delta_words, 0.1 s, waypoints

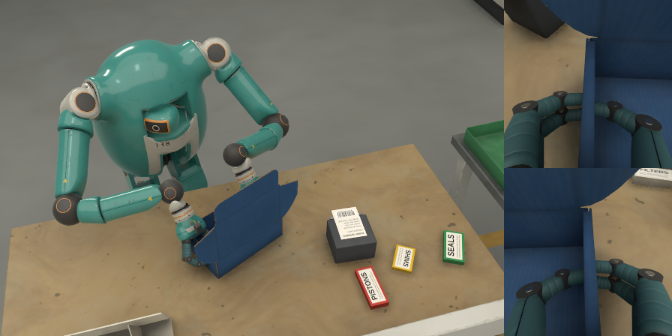R -199 1306 974, 40 75 -53, -77 -3 -63, 4, tips 0 -9 129, 12 12 130, -12 12 130. L -15 1307 1125, 42 76 -49, -78 2 -63, 5, tips 0 11 128, 12 -11 129, -12 -11 129. Base. Camera 2180, -4 69 72, 100 5 0

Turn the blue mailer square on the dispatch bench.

R left 1 down 10 near 1 tipnear 1 close 4t500511492i500490495m500490494 L right 1 down 14 tipnear 1 open 8t500505500i500495500m500496500 B500500500
